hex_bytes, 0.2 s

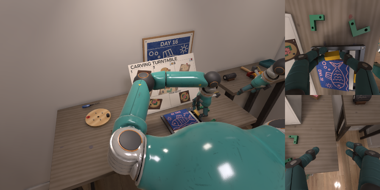R 548 522 711, -10 87 49, 95 -6 30, 70, tips 0 -44 146, 12 43 146, -12 43 147. L 282 600 640, -3 98 18, 20 18 -96, 33, tips 0 26 146, 12 -22 146, -12 -27 147. Base. Camera 1471, -2 59 80, 100 4 0

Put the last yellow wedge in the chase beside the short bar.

80080080080080080072780080080080080080080080080082A7FD7F27B05C4871C368008008008008008008007F2801800800800
